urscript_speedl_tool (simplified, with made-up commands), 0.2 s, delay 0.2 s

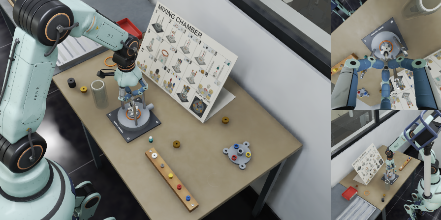R -138 1079 865, 0 100 0, 45 0 89, 12, tips 0 -13 132, 12 6 133, -13 7 132. Base. Camera 1235, -1 81 59, 100 1 0

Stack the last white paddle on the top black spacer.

speedl(in_tool([-0.005, -0.001, 0.062, 0.00, 0.00, 0.00]), a=5)
rq_move(255)
set_thumb([0.000, 0.000, 0.000])
set_index([0.000, 0.000, 0.000])
set_middle([0.000, 0.000, 0.000])
set_base([0.000, 0.000, 0.00])
